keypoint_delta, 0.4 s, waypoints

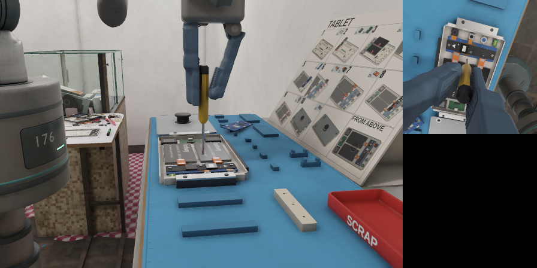R -4 72 477, 0 100 0, -100 0 -9, 13. Base. Camera 203, 0 26 97, 100 0 0

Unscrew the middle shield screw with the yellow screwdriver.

R500500504488500482516500517 B500500500
